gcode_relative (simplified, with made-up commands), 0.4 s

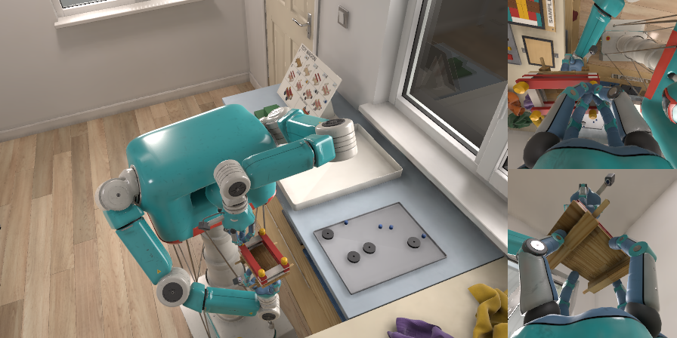R 384 0 301, -3 -1 100, 100 0 3, 93, tips 0 -53 123, 39 0 123, 0 53 123, -41 0 124. L 326 -32 375, 1 0 -100, -70 -71 -1, 0, tips 0 6 124, 7 0 125, 0 -7 124, -8 0 123. Base. Camera 919 -254 1203, -66 31 -68, 48 88 -6

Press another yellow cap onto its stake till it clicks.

T1 G91 G1 X0.0 Y0.0 Z0.0 A0.0 B0.0 C0.0 S78.4
T1 M100 (middle) 0.0 -1.0 0.0
T1 M100 (ring) -0.1 0.0 1.0
T2 G91 G1 X0.7 Y52.8 Z12.7
T2 M100 (thumb) 0.0 -2.2 -1.5
T2 M100 (index) -1.8 0.0 -0.7
T2 M100 (middle) 0.0 1.2 -1.0
T2 M100 (ring) 2.4 0.0 -1.6
